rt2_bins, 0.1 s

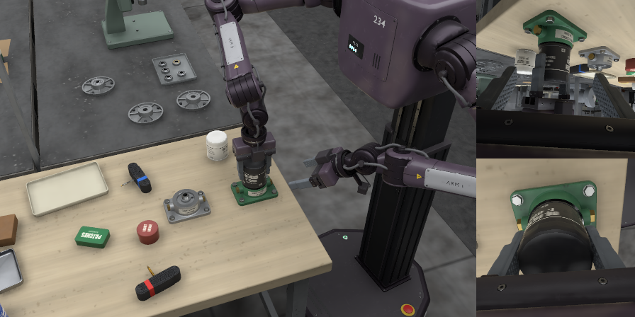R 371 -120 879, 0 0 -100, -98 19 0, 67. L 290 -1 932, 46 -67 -59, 82 57 0, 88. Base. Camera 859 813 1859, -32 -68 -66, -89 45 -3

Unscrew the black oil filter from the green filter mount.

0 128 128 128 128 128 170 122 128 128 128 128 128 128 52 128 128 128
